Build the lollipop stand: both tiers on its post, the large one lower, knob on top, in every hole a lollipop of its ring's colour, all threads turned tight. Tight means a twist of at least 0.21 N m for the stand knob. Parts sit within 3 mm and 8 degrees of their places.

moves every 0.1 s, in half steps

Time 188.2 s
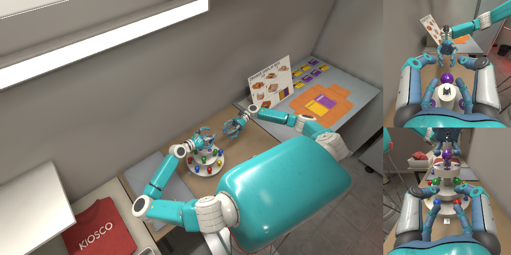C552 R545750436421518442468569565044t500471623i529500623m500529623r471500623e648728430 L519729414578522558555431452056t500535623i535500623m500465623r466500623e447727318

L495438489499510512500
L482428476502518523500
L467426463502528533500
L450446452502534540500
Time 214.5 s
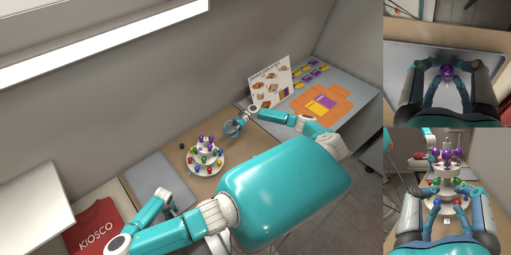C552 R545750436421518442468569565044t500471623i529500623m500529623r471500623e648728430 L462786333500600500497500400038t500525623i525500624m500474623r474500623e439698274

hold
Lt500495500i494500500m500506500r506500500
Lt500494500i494500500m500506500r506500500
Lt500494500i494500500m500506500r506500500
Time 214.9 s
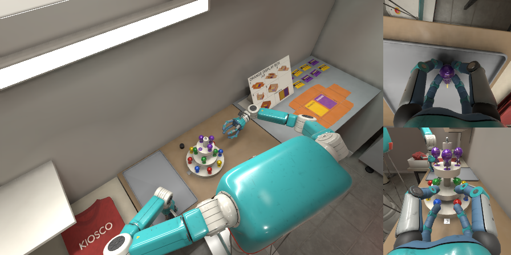C552 R545750436421518442468569565044t500471623i529500623m500529623r471500623e648728430 L462786333500600500497500400028t500520624i520500624m500479624r479500624e439698274

Lt500497499i495500498m500504498r504500498
Lt500493496i488500494m500512494r511500494
Lt500488493i481500489m500519490r518500490
L500494500499498497500t500486492i479500488m500520489r520500489
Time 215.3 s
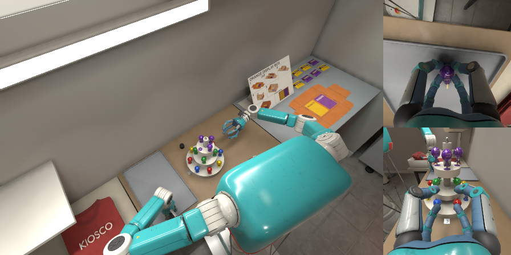C552 R545750436421518442468569565044t500471623i529500623m500529623r471500623e648728430 L462786333499600500497500400025t500519623i519500623m500481623r481500623e439698274

L500486500497496493500i480500489
L502476504493494488500
L506466509490492483500
L508454520488490478500m500519490
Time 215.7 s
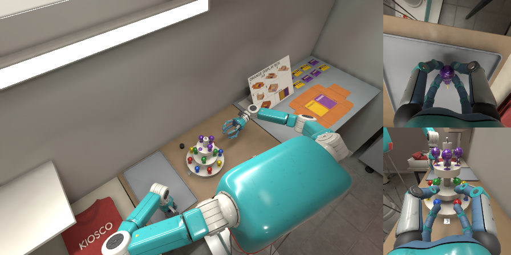C552 R545750436421518442468569565044t500471623i529500623m500529623r471500623e648728430 L463780335510599494502494400024t500519623i518500623m500481623r481500623e438695275

L515442534486488474500
L525436546484486470500
L531434557485486468500
L536436565484486470500
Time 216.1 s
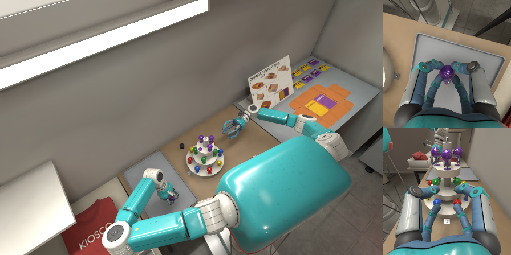C552 R545750436421518442468569565044t500471623i529500623m500529623r471500623e648728430 L469766346533593486510482402024t500519623i518500623m500481623r481500623e436697283

L538436572484486470500
L542438574484486470500e496526577
L543440575486486471500
L545442576486488474500
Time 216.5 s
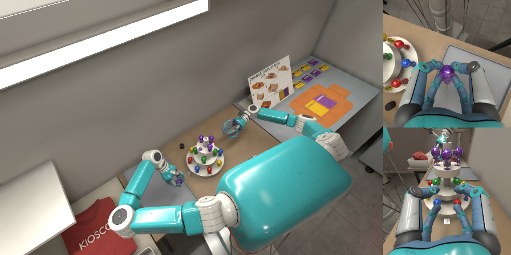C552 R545750436421518442468569565044t500471623i529500623m500529623r471500623e648728430 L478753362554582480514468406024t500518623i518500623m500481623r481500623e435703300

L546446579486488474500
L546448579486486471500
L547448577486486471500
L547450577486486471500
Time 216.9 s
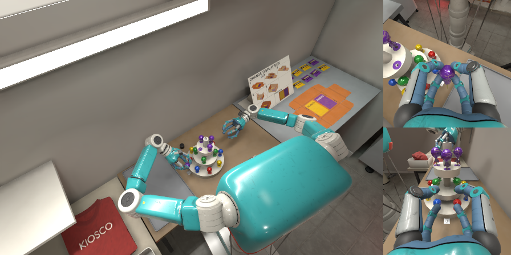C552 R545750436421518442468569565044t500471623i529500623m500529623r471500623e648728430 L488741380572566478515455412024t500518623i518500623m500481623r481500623e438708318

L547452577486486471500
L546456575486486471500
L543460568486486471500
L539468560485484468500
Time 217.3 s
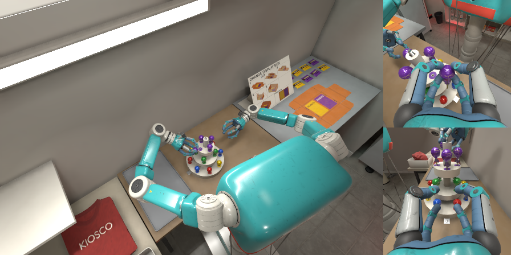C552 R545750436421518442468569565044t500471623i529500623m500529623r471500623e648728430 L498732396587545480512442420024t500518623i518500623m500481623r481500623e445712333

L533474551485484468500
L523484537487486472500
L516492523488488478500
L509500511492492483500
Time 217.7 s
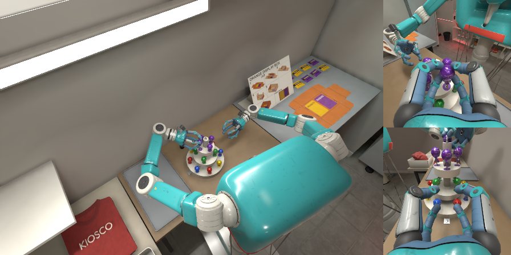C552 R545750436421518442468569565044t500471623i529500623m500529623r471500623e648728430 L503729404596525486507432427024t500518623i518500623m500481623r481500623e450717339

L503502502495494489500
L501500498497496493500
hold
L501498498
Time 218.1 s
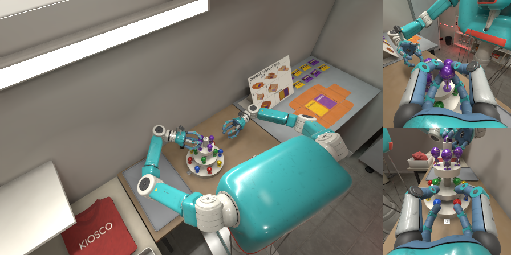C552 R545750436421518442468569565044t500471623i529500623m500529623r471500623e648728430 L503730404597520487505431428024t500518623i518500623m500481623r481500623e451719339

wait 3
L502500497
L505502496503502499500
L505506496
L504508498503500499500
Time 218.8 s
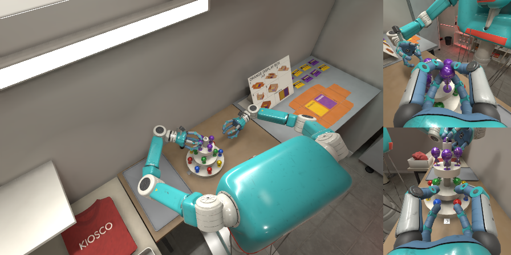C552 R545750436421518442468569565044t500471623i529500623m500529623r471500623e648728430 L504731404597520487505432427024t500518623i518500623m500481623r481500623e451719339

L502508497
L501506498
L501508498
L501508498
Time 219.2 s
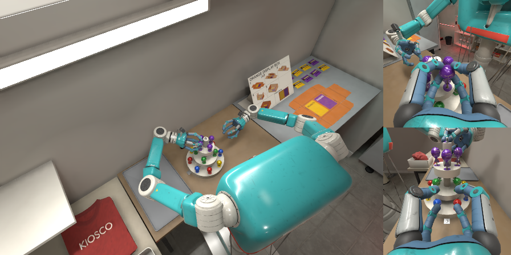C552 R545750436421518442468569565044t500471623i529500623m500529623r471500623e648728430 L504733404597520487505432427024t500518623i518500623m500481623r481500623e452721338

L501508498
L501508498
L501508498
L501508498
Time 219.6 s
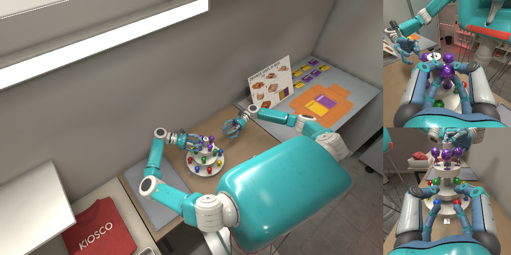C552 R545750436421518442468569565044t500471623i529500623m500529623r471500623e648728430 L504735404597520487505432427024t500518623i518500623m500481623r481500623e452721338

L501508498
L501504498
L501500498
hold
hold
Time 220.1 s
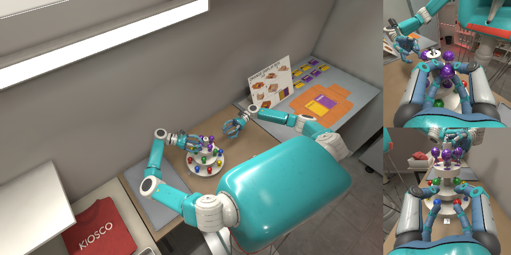C552 R545750436421518442468569565044t500471623i529500623m500529623r471500623e648728430 L504737404597520487505432427024t500519623i518500623m500481623r481500623e453722339

L499498497t500492496i486500493m500513494r513500494
L498498499t500498499i497500499m500503499r503500499
L496496499501500503500t500501500i501500500m500499500r499500500
L494494498499500504500t500502500i502500500m500498500r498500500
L488492499499498509500t500503500i503500500m500497500r497500500
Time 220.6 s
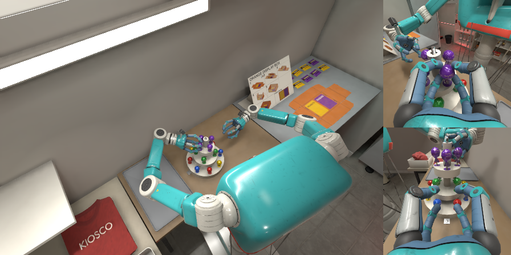C552 R545750436421518442468569565044t500471623i529500623m500529623r471500623e648728430 L503737404597522487506432427027t500520623i520500624m500479623r479500623e452721338

L482490502499496516500t500505500i506500500m500496500r496500500
L476492508499494523500t500504500m500496500r496500500e479464498
L471494511498492528500
L464500517498492532500
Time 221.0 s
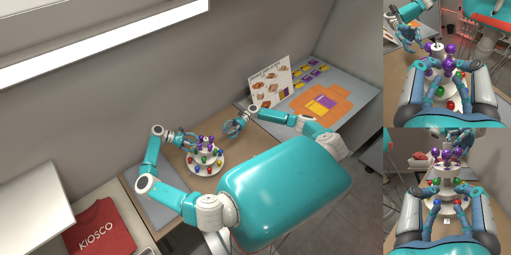C552 R545750436421518442468569565044t500471623i529500623m500529623r471500623e648728430 L499736405593534490517433428035t500525623i525500624m500476623r476500623e449715338

L460510524497492537500
L457522536497488544500
L457534546497486551500
L459544554496486555500
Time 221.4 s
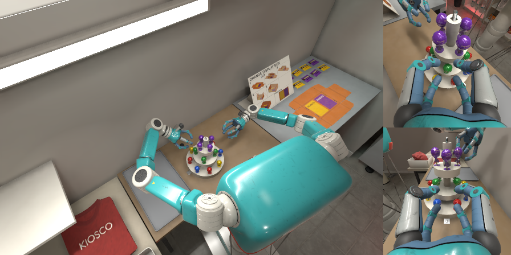C552 R545750436421518442468569565044t500471623i529500623m500529623r471500623e648728430 L488742414576565497546442433037t500525623i526500624m500475623r474500623e448706343

L461552561495486557500
L466558564497486558500
L473562561498488557500
L479566556498488557500
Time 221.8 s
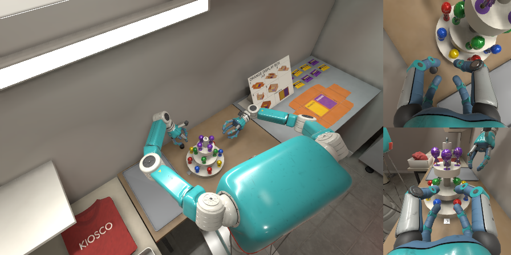C552 R545750436421518442468569565044t500471623i529500623m500529623r471500623e648728430 L480754426547588500570462440037t500525623i526500624m500475623r474500623e456701355

L484566549498486557500
L489556534498488549500
L495542518499490538500
L497528508499494526500
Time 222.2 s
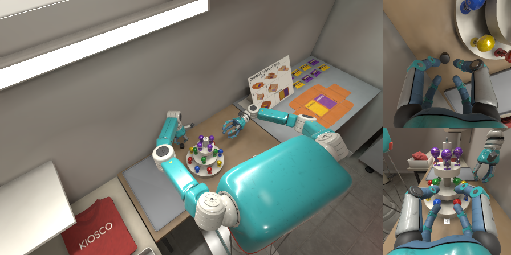C552 R545750436421518442468569565044t500471623i529500623m500529623r471500623e648728430 L476769435508600499585493448037t500525623i526500624m500475623r474500623e467701365

L501516503500496517500
L503508499e505496503
L501504498501500503500
hold
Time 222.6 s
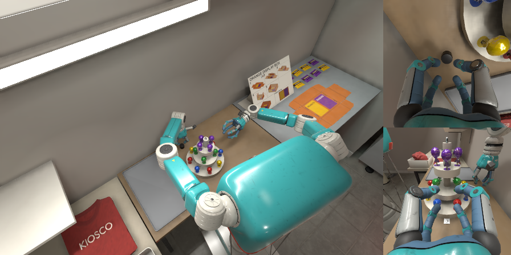C552 R545750436421518442468569565044t500471623i529500623m500529623r471500623e648728430 L476772436500600500586500450037t500525623i526500624m500475623r474500623e469701366

hold
hold
L504514498t500503500i502500499m500498500r498500500
L504532498
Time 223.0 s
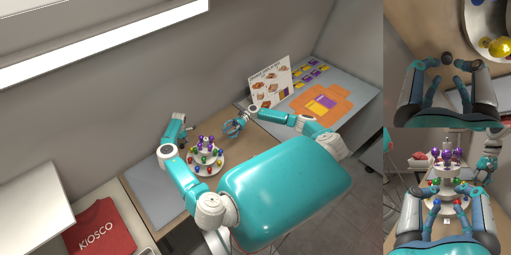C552 R545750436421518442468569565044t500471623i529500623m500529623r471500623e648728430 L476775436500600500586500450039t500526623i527500623m500474623r474500623e469702366

L503548499t500502500i501500500m500498500
L503552499
L501544498
L501528498
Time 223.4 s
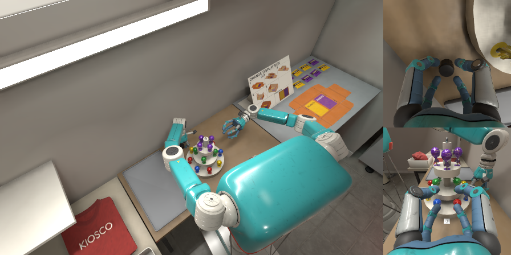C552 R545750436421518442468569565044t500471623i529500623m500529623r471500623e648728430 L476785436500600499586500450042t500528623i528500623m500473623r473500623e475708368

L501514498
L501506498
hold
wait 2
R499498497t500509500i492500500m500491500r509500500 Lt500496500i494500500m500505500r505500500
